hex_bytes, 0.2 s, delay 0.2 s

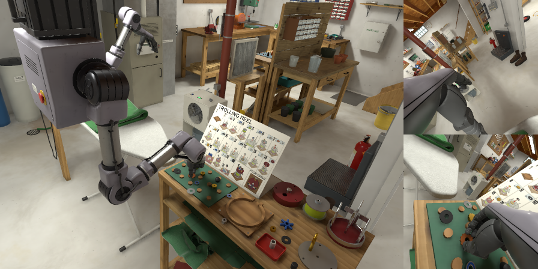R 9 777 963, -2 100 -1, 12 1 99, 15, tips 14 31 125, 22 60 125, 5 63 126, -12 42 56, -28 40 52. L -287 390 1565, 0 100 0, -73 0 -68, 96, tips 15 12 123, 26 -105 124, 5 -106 125, -16 -106 122, -40 -102 103. Base. Camera 805, 4 51 86, 100 -7 0

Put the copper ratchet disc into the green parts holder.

7FA804811800800800FF17F878F81B7FF85380F80083E80F8007E983F7FF7E983E800800800800800800000800800800800800800800800800800800800800800800800800800
